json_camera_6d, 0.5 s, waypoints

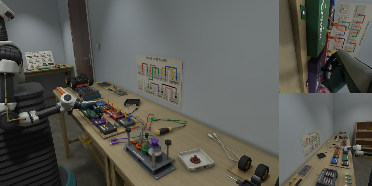R -239 149 1145, 70 65 -30, 61 -33 72, 2, tips 15 35 106, 18 60 109, 6 45 63, -10 43 56, -22 42 51. Base. Camera 533, -3 -95 -31
{"arm": {"position": [-0.239, 0.149, 1.145], "rotation": [-0.373, 0.684, 0.627, 0.612, -0.327, 0.720], "gripper": 0.002, "thumb": [0.015, 0.035, 0.106], "index": [0.018, 0.060, 0.109], "middle": [0.006, 0.045, 0.063], "ring": [-0.010, 0.043, 0.056], "little": [-0.022, 0.042, 0.051]}, "base": [0.000, 0.000, 0.000]}

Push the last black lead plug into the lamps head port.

{"arm": {"position": [-0.249, 0.137, 1.149], "rotation": [-0.372, 0.685, 0.627, 0.612, -0.327, 0.720], "gripper": 0.008, "thumb": [0.018, 0.030, 0.107], "index": [0.017, 0.065, 0.107], "middle": [0.006, 0.044, 0.073], "ring": [-0.010, 0.041, 0.063], "little": [-0.022, 0.040, 0.056]}, "base": [0.000, 0.000, 0.000]}
